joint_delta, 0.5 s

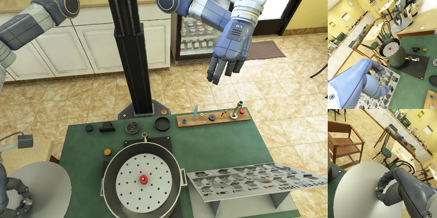R joints 30 84 -81 47 68 -57 18, 729 -257 305, 0 0 -100, 100 2 0, 16, tips 15 30 124, 24 61 125, 7 60 125, -10 43 56, -22 42 51. L joints 60 78 -41 95 83 -102 -7, 476 294 470, 0 0 -100, -83 56 0, 36, tips 15 -21 124, 24 -72 126, 6 -72 125, -10 -40 66, -21 -39 60. Torso joints 649. Base. Camera 830 113 807, -59 4 -81, 10 100 -2

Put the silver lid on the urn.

R477533512528490454549485t503520494i498489496m499491496r500500500l500500500 Lt500500500i500500500m500500500r500500500l500500500 B500500500
